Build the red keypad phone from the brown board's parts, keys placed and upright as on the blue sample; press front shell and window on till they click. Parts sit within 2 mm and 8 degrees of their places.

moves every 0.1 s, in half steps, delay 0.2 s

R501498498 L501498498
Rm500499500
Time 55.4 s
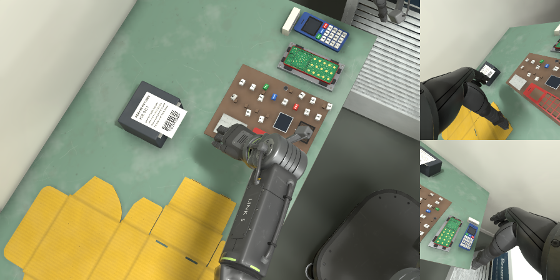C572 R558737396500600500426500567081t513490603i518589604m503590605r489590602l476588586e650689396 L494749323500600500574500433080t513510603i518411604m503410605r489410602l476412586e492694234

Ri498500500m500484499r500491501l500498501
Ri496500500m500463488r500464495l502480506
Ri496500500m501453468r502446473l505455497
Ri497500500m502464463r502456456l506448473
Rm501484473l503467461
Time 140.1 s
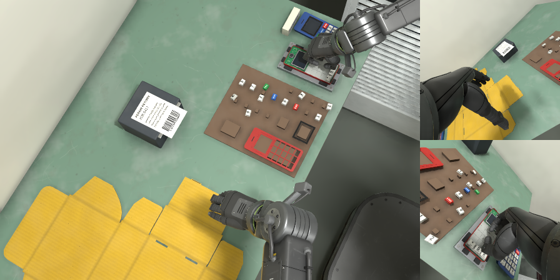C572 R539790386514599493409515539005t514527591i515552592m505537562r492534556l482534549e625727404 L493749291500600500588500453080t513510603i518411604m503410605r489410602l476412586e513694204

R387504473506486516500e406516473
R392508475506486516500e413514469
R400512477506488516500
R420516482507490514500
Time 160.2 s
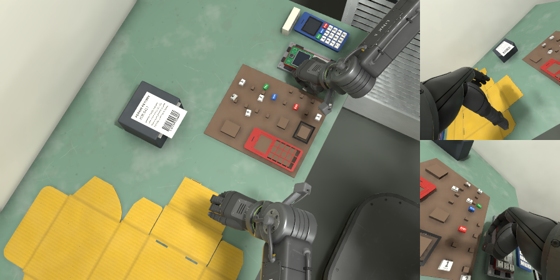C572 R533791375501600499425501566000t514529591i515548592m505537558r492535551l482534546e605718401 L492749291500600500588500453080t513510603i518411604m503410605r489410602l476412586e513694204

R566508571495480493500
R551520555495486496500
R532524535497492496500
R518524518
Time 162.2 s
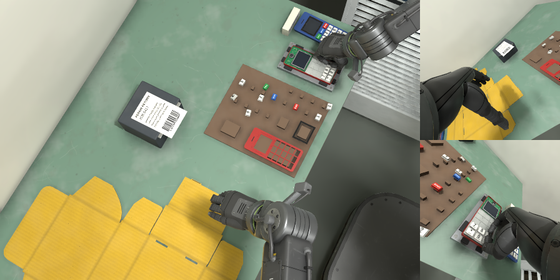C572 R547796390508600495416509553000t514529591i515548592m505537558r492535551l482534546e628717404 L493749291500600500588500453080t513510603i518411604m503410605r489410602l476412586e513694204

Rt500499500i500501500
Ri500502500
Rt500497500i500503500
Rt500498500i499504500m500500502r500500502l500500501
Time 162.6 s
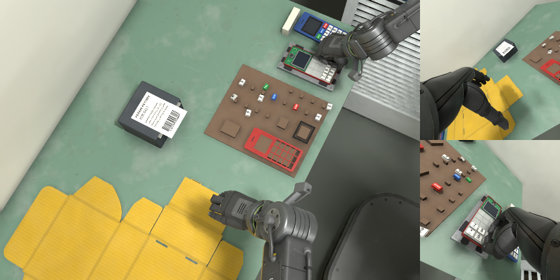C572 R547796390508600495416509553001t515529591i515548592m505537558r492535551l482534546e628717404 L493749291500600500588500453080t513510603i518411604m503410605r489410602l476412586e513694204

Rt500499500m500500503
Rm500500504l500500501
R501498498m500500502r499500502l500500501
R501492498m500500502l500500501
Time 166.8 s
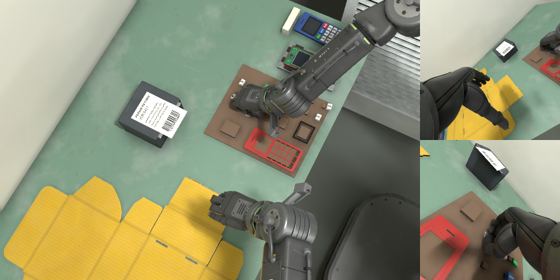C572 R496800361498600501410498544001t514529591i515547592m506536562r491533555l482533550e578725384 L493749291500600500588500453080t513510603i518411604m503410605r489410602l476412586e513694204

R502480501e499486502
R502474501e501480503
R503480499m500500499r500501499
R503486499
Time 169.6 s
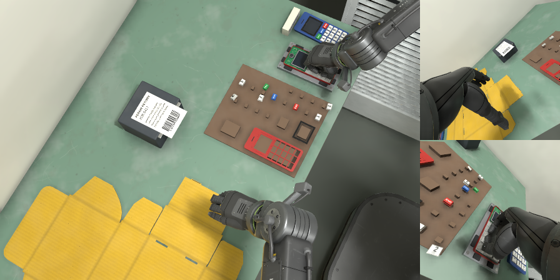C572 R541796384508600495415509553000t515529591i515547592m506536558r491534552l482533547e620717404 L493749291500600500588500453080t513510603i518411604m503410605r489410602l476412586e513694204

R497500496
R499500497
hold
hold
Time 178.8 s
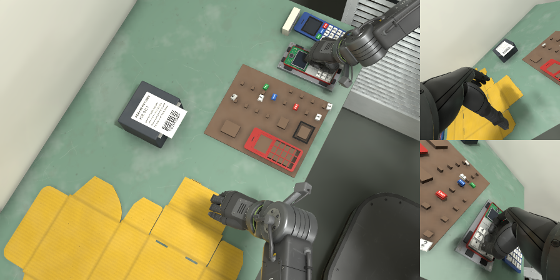C572 R542796388510600498415509552000t515529590i516548592m506536558r492535551l482534546e621717404 L493749291500600500588500453080t513510603i518411604m503410605r489410602l476412586e513693204

Ri500502500
Rt501498501
hold
R501496498
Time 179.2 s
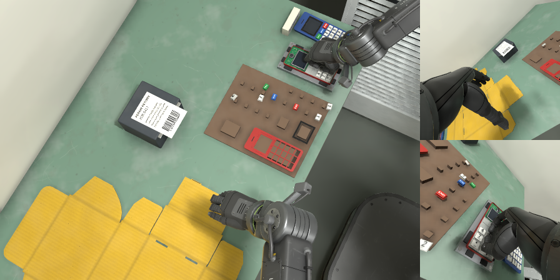C572 R542796388510600498415509552003t515528590i516550592m506536558r492535551l482534546e621717404 L493749291500600500588500453080t513510603i518411604m503410605r489410602l476412586e513693204

R501488498t500498501
R499484497502496501500t499493500i499504500m500500501r500500501l500500501
R493482497501488503500t499496500m500500503r500500502
R483482494501478503500i499504500
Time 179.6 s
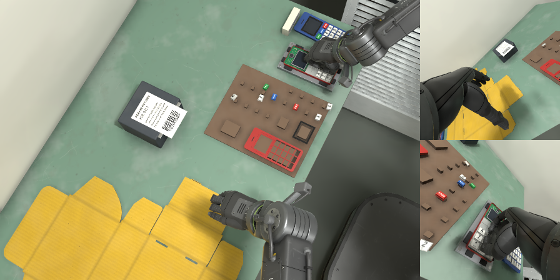C572 R542795388510600498415509552005t516526591i516551592m506536558r492535551l482534546e621717404 L493749291500600500588500453080t513510603i518411604m503410605r489410602l476412586e513693204

R469484490502466505500t499500500m500500503r500500502l500500501
R456486486502458505500l500500501
R446488483501456507500r500500502l500500501e463486494
R438488481501454507500l500500501
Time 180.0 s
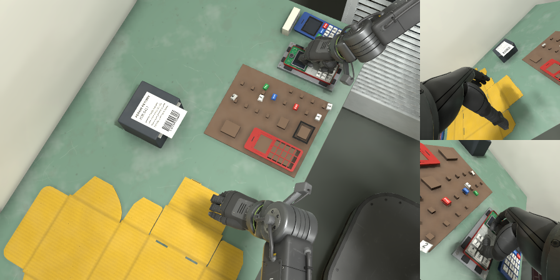C572 R538792387508600500408507539011t515523591i515556592m506536561r492535553l482534547e621715404 L493749291500600500588500453080t513510603i518411604m503410605r489410602l476412586e513693204

R436490481503454508500l500500501
R436492481503454508500r500499501
R436494481503454508500
R435496482501456507500m500500501l501499502e448498484
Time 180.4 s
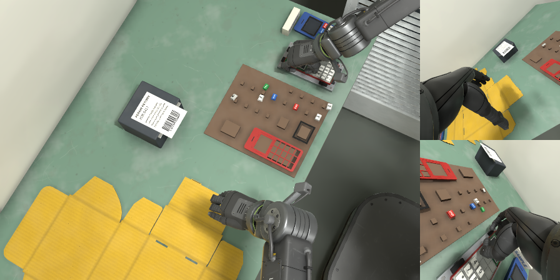C572 R527791384504600503401503511011t514523591i515556592m506536562r492535555l482534548e613713403 L493749291500600500588500453080t513510603i518411604m503410605r489410602l476412586e512693204

R436496481501456507500e442508481
R436498481503456508500e445514480 Le500498500
R436498481503454508500
R435500482503454508500
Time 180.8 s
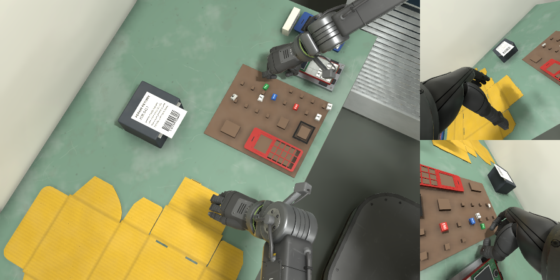C572 R515790381499600504401500483011t514523591i515556592m506536562r492534556l482533550e604712400 L493749291500600500588500453080t513510603i518411604m503410605r489410602l476412586e513693204

R435500482503454508500
R436504481503454508500
R436506481503454508500
R438510481501454507500
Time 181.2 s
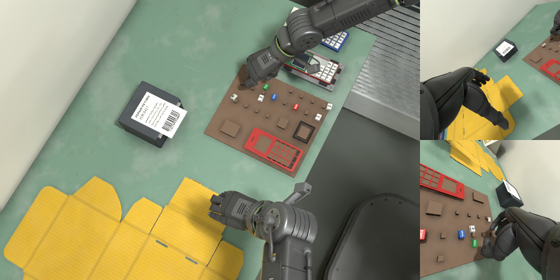C572 R503791378494600505410497457011t514523591i515556592m506536563r492534556l482533550e595718396 L493749291500600500588500453080t513510603i518411604m503410605r489410602l476412586e513693204

R442512481503454508500
R452512484503458508500
R464512487501466507500
R476512491502476505500
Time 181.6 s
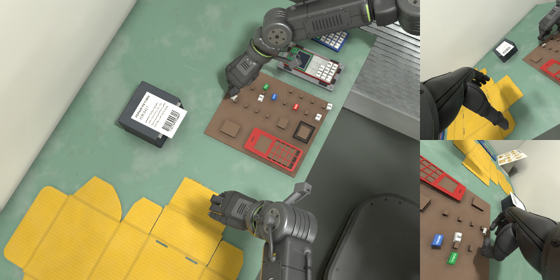C572 R491792375489599503426494433011t514523591i515556592m506536563r492534556l482533550e584729388 L492749291500600500588500453080t513510603i518411604m503410605r489410602l476412586e513693204

R486514493
R494510495
R499506497
hold
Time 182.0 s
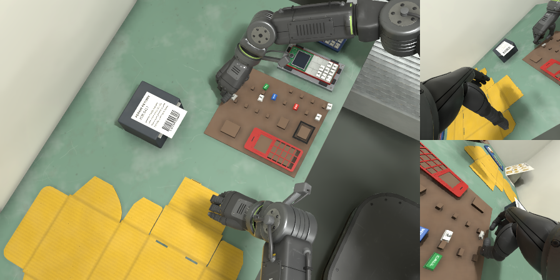C572 R487795373486599502436492424011t514523591i515556592m506536563r492534556l482533550e576734380 L492749291500600500588500453080t513510603i518411604m503410605r489410602l476412586e513693204

hold
hold
R505508498
R507516495
R507520495
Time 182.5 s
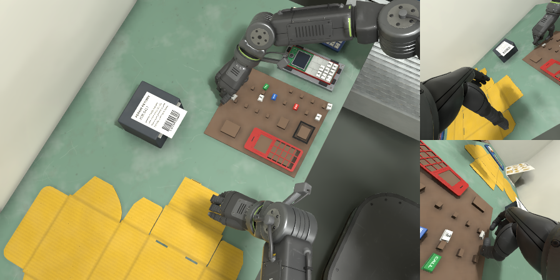C572 R486796373486599502436493424011t514523591i515556592m506536563r492534556l482533550e576735379 L493749291500600500588500453080t513510603i518411604m503410605r489410602l476412586e513693204

R504516495
R504512497
R502508496
hold
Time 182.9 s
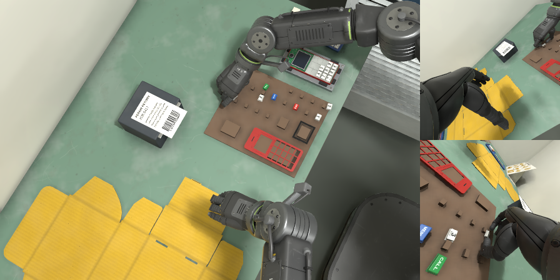C572 R487799372486599503436493424011t514523591i515556592m506536563r492534556l482533550e576736378 L493749291500600500588500453080t513510603i518411604m503410605r489410602l476412586e513693204

R503502499
hold
hold
Rt500503500i500497500
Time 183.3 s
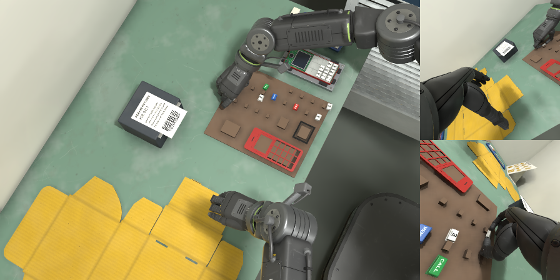C572 R486800372486599503436493424011t514523590i515556592m506536563r492534556l482533550e575737378 L493749291500600500588500453080t513510603i518411604m503410605r489410602l476412586e513693204

Rt500505500i500495500
hold
Ri501495500
Rt500498499i500499499
Rt500499499i500498498m500500498r500500498l500500498
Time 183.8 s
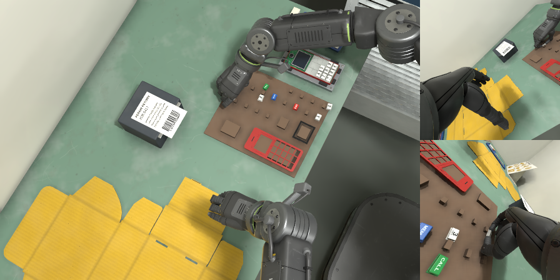C572 R486801372486599503436493424005t514527591i515552592m506536563r492534556l482533550e575737378 L492749291500600500588500453080t513510603i518411604m503410605r489410602l476412586e513693204

Rt500500499m500500497
R503494499t500503499i500498499r500500497l500500498
R504488500t501503499i500498500m500500497l500500498
R504478500r500500498
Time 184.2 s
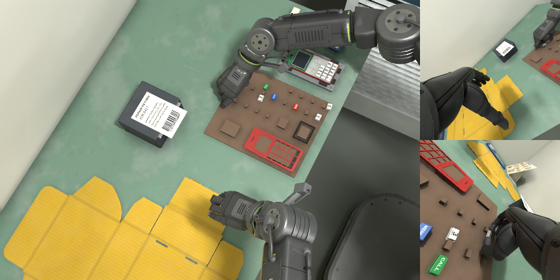C572 R486800372486599503436493424006t514525590i515551591m506536562r492534555l482533549e575737378 L493749291500600500588500453080t513510603i518411604m503410605r489410602l476412586e513693204

R504472500r500501498l500500498
R504476500
hold
hold
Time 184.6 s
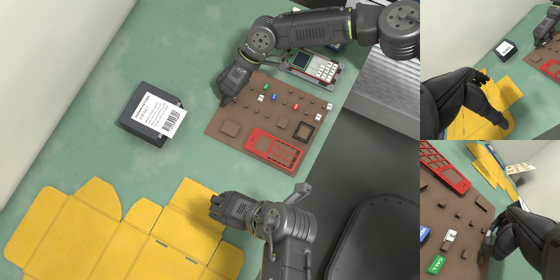C572 R487798372486599503436493424005t515526590i515551591m506536558r492534552l482533547e576736379 L493749291500600500588500453080t513510603i518411604m503410605r489410602l476412586e513693204

hold
R503494495505502503500e504488506
R502490487512508508500e510478520
R500486476518514513500
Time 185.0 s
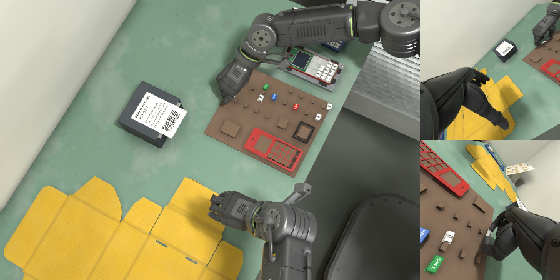C572 R487796372486599503436493424005t515526590i515551591m506536558r492534551l482533546e577735380 L492749291500600500588500453080t513510603i518411604m503410605r489410602l476412586e513693204

R500488462524520518500
R497490450528522520500
R497494441527520522500e481422493
R498498439524518520500e472438480 Le497504501
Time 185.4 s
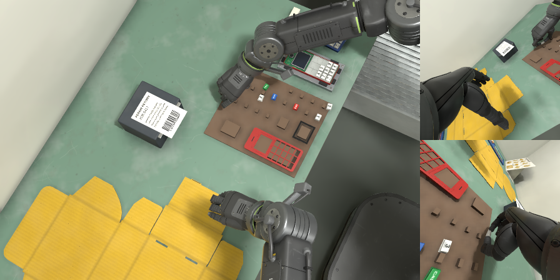C572 R486795370481598512432496427005t515526590i515551591m506536558r492534551l482533546e580729384 L493749291500600500588500453080t513510603i518411604m503410605r489410602l476412586e513693204

R501500438523516517500e476478480
R501504443523518517500e492530489
R497504450525520521500e496556489
R496508463525520523500e493564483
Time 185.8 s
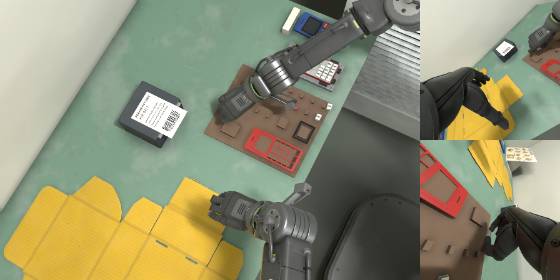C572 R485794360472590533423499436005t515526590i515551591m506536558r492534551l482533546e576718383 L492749291500600500588500453080t513510603i518411604m503410605r489410602l476412586e512693204

R495508473522518519500
R497512483514512513500
R502516492
R504516497
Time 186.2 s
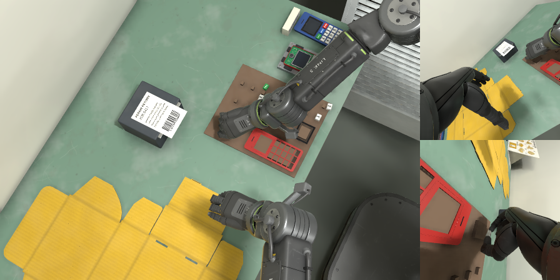C572 R484795353467582547417499444005t515526590i515551591m506536558r492534551l482533546e575728381 L492749291500600500588500453080t513510603i518411604m503410605r489410602l476412586e512693204

hold
R503504499
Rt500502500i501497499
Rt500501500i500499500
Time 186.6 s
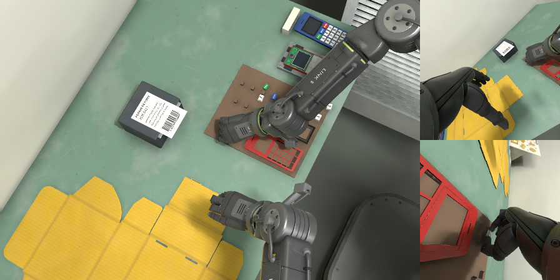C572 R484798352466579552415498448005t515526590i515551591m506536558r492534551l482533546e575731379 L492749291500600500588500453080t513510603i518411604m503410605r489410602l476412586e512693204

Rt501500500i500501500
Rt500499500
Rt500498500i500502500
Rt500497500i500502500
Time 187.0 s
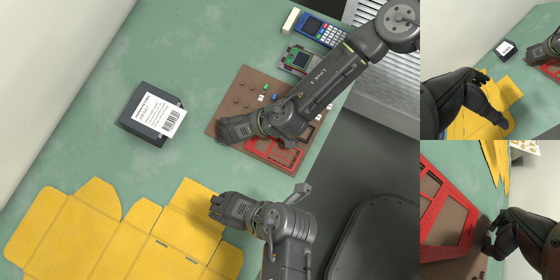C572 R484798351466579552415498448005t515526590i515551592m506536558r492534551l482533546e575731379 L493749291500600500588500453080t513510603i518411604m503410605r489410602l476412586e512693204

Rt500497500i499503500
Rt500497500
Rt500499500
R502492501t500499500
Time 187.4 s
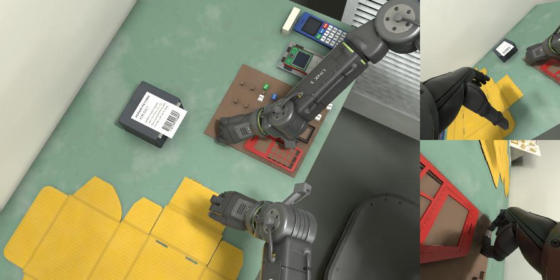C572 R484798351466579552415498448009t515524590i515553592m506536558r492534551l482533546e575731379 L492749291500600500588500453080t513510603i518411604m503410605r489410602l476412586e512693204

R502484501
R502482501t500500501i500501500m500500501r500500501l500500501
Rt500501501m500500503r500500502
Rr500499502l500500503
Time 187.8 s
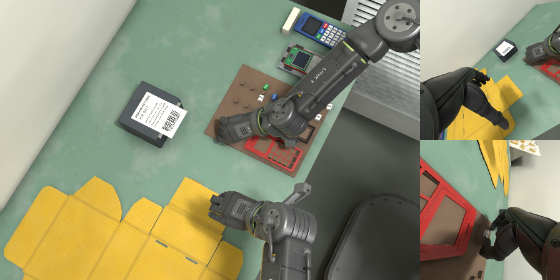C572 R484797351466579552415498447011t515522590i514555592m506536558r492534551l482533546e575731379 L492749291500600500588500453080t513510603i518411604m503410605r489410602l476412586e512693204

Rm500500503r500499502l500499502
Rr500500502l500499502
Ri500499500r500500502l500500502
R502498501499504502500t500502500
R502498501495512502500t500503499i500497499m500500499r499500500l500501500
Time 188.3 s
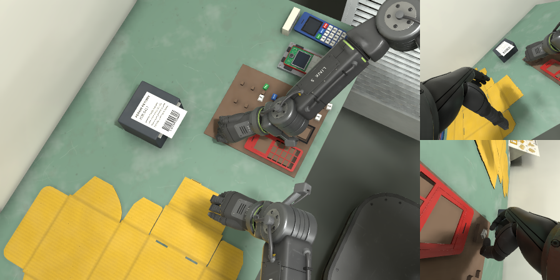C572 R484796351466579552415498447011t515523591i514556592m506536562r492533554l482532549e575730380 L492749291500600500588500453080t513510603i518411604m503410605r489410602l476412586e512693204

R502498501489522504500t500502500i500497500m499500500r500500501
R502498501485532504500i500499500r499500500
R500496500482538505500t500501499i500498499m500500499r500500499l501500499
R500496500482542505500t500499500i500499500m500501501r500501500l501499500e489518481
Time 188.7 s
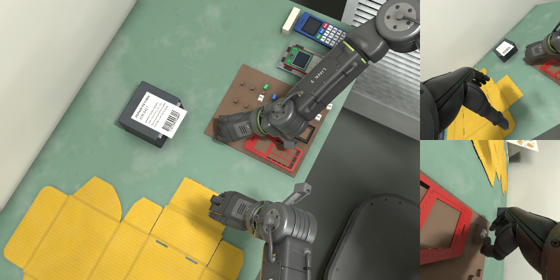C572 R484796352468580551412495453007t515525590i515553591m506536561r492534555l482533550e575731379 L492749291500600500588500453080t513510603i518411604m503410605r489410602l476412586e512693204

R500496500482542505500t500501499i500497499m500501500r500500499
R500496500481542507500t500501501i500499501m500500501r500500501l500500501
R502496501481542507500t500502500i500499500r500499500
R502496501481542507500i500498500m500500498r500500498l500501498
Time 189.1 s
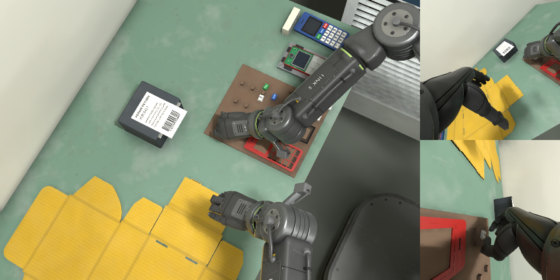C572 R484796352477584549404490474007t515525590i515552591m505536561r492534555l482533549e574735377 L492749291500600500588500453080t513510603i518411604m503410605r489410602l476412586e512693204

R501496503482542505500i500501500m500500501r500500501l500500501
R502496501480542504500i500501500m500500501r500500501l500500501e486510478
R502496501480542504500l500500501
R502496501482542505500
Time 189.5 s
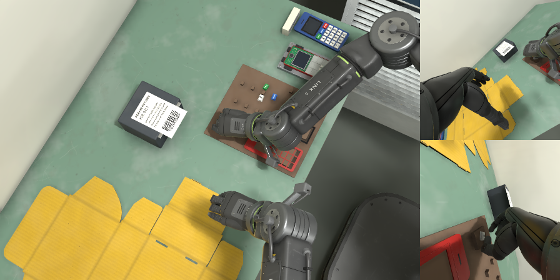C572 R484796352488590543401484504004t515527590i515551591m505536561r492533554l482533549e573738374 L492749291500600500588500453080t513510603i518411604m503410605r489410602l476412586e512693204

R502496501481540507500
R501496503481540507500
R503496504481542507500
R504498502482542505500
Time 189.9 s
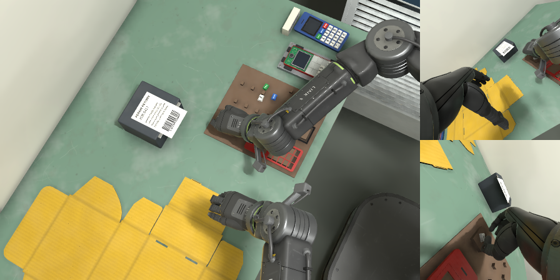C572 R484795351495594534406484531005t515527590i515552591m505536562r492533556l482533550e571740370 L492749291500600500588500453080t513510603i518411604m503410605r489410602l476412586e512693204

R504498502482542505500e484496479
R502498501480542504500e479482479
R503496504482542505500e477468483
R504496502480542504500e479468483
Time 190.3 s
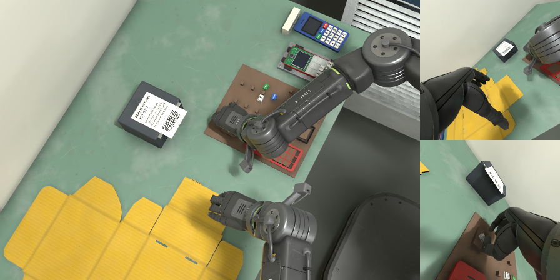C572 R484795351499597523418486556005t515527590i515552591m505536562r492533556l482533550e569742367 L492749291500600500588500453080t513510603i518411604m503410605r489410602l476412586e512693204

R503496504482542505500e480468482
R503496504481542507500e482470482
R503496504482536505500e485472486
R504496502485530504500
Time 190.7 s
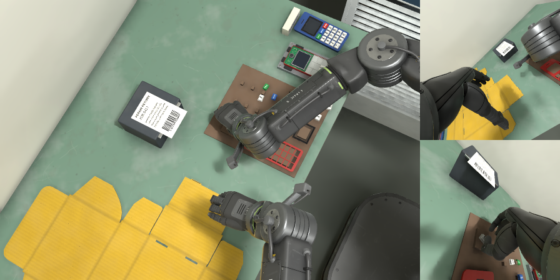C572 R484795351501599511436492576005t515527590i515552591m505536562r492533556l482533550e565736364 L492749291500600500588500453080t513510603i518411604m503410605r489410602l476412586e513694204

R506498501490520502500e491484491
R510500498
R512500499
Re499490502
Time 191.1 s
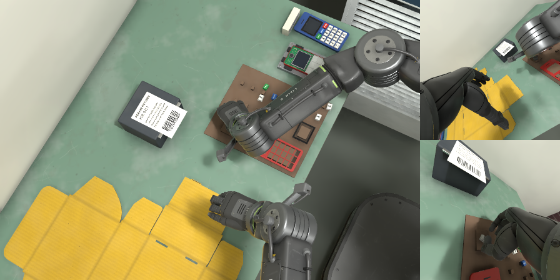C572 R484795351499600503451497587005t515527590i515552591m505536562r492533556l482533550e563732362 L492749291500600500588500453080t513510603i518411604m503410605r489410602l476412586e513694204

hold
hold
hold
R503500499
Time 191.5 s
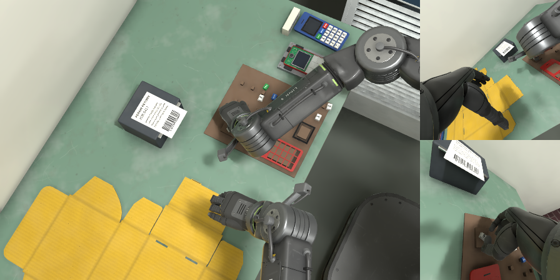C572 R485795351499600501454498589005t515527590i515552591m505536562r492533556l482533550e563730363 L492749291500600500588500453080t513510603i518411604m503410605r489410602l476412586e513694204

R501506498500504500500e492502485
R499512497500508500500e487500476
R499514497e490498480
R499512497e491498482
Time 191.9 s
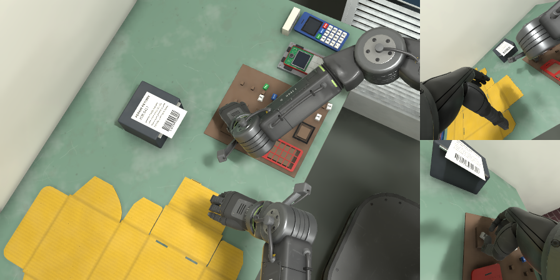C572 R485796351499600502455498589005t515527590i515552591m505536562r492533556l482533550e563730362 L492749291500600500588500453080t513510603i518411604m503410605r489410602l476412586e512694204

R502508501e494496490
R502504501e494494490
hold
hold
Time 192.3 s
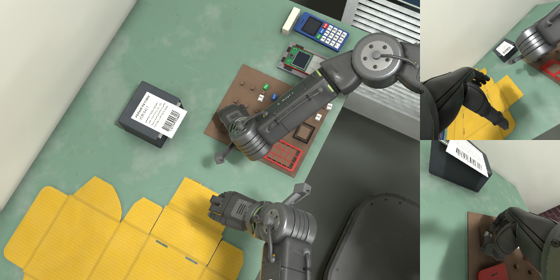C572 R485798351499600502457498590005t515527590i515552591m505536562r492533556l482533550e561729359 L492749291500600500588500453080t513510603i518411604m503410605r489410602l476412586e512693204

hold
Rt500502500i500497500
Rt500504500i500495500
hold
Rt500503500i501495500
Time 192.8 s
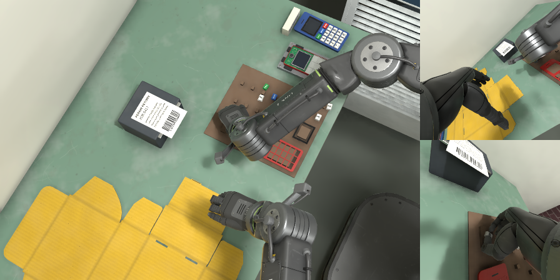C572 R485798350499600502457498590003t515528590i515551592m505536562r492533556l482533550e561729359 L492749291500600500588500453080t513510603i518411604m503410605r489410602l476412586e512693204

Rt500499500i500499499
Rt500501499i500497498m500500498r500501498l500500499
Ri500498498r500500498l500500498
R504496502t500503499i500497499m500500497r500500497
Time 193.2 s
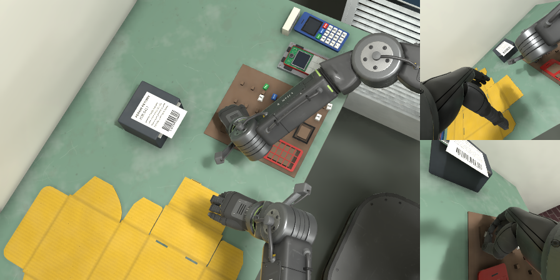C572 R485798350499600502457498590000t514529591i515548592m505536562r492533556l482533550e561729359 L492749291500600500588500453080t513510603i518411604m503410605r489410602l476412586e512693204

R504490500l501500498e496488498
R504480502m500500498l501500498e496478500
R503472499m500500498r500501498e496472500
hold
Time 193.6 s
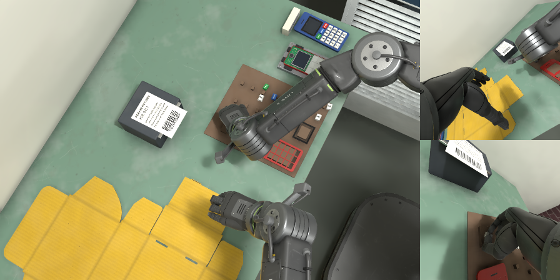C572 R485798350499600502457498590000t514529591i515548592m505536559r492533553l482533548e561728359 L492749291500600500588500453080t513510603i518411604m503410605r489410602l476412586e512693204

R502488501
R504496502
hold
hold
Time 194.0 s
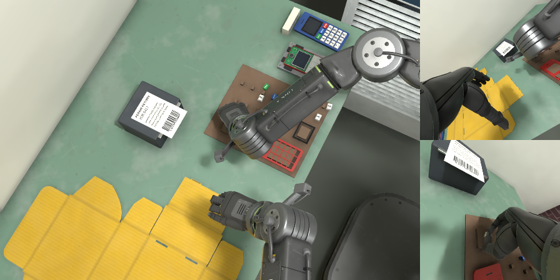C572 R485795350499600502457498590000t514529591i515548592m505536558r492534551l482533546e560724360 L492749291500600500588500453080t513510603i518411604m503410605r489410602l476412586e512693204

R512490508500496500500e502482510
R524482516499490497500e508468526
R543476531499484497500e523454553
R563478544498478495500
R583480558498476495500
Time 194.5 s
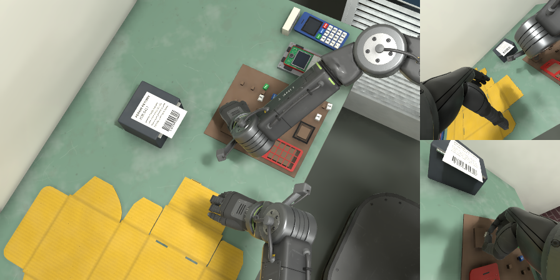C572 R486793351500600502455498589000t514529591i515548592m505536558r492534551l482533546e561721362 L492749291500600500588500453080t513510603i518411604m503410605r489410602l476412586e512693204

R595482565496474494500
R603486571497474492500
R605490572497474492500e596470590
R605494572497476492500e601484581
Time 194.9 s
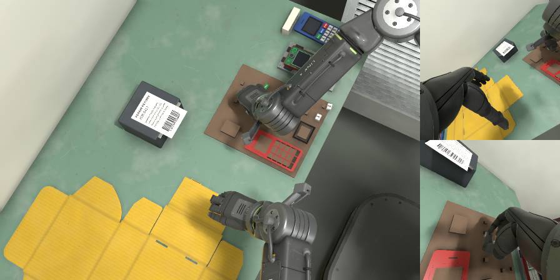C572 R499790360502600501442500582000t514529591i515548592m505536558r492534551l482533546e571714377 L492749291500600500588500453080t513510603i518411604m503410605r489410602l476412586e513694204

R605496572496476494500e609486574
R605500572496474494500e615492566
R605502572498474495500
R601506571499474493500
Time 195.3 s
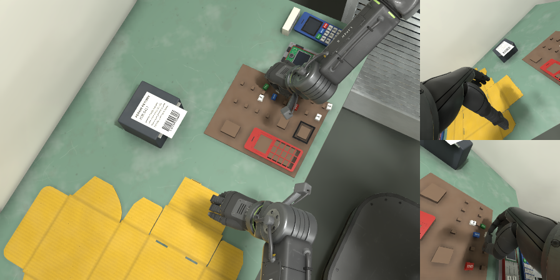C572 R517789373505600500431504572000t514529591i515548592m505536558r492534551l482533546e589710393 L493749291500600500588500453080t513510603i518411604m503410605r489410602l476412586e513694204

R595510565499476493500e625522540
R582516555498480495500e609530528
R566520543498484495500e587530517
R543520530499490497500e548518507
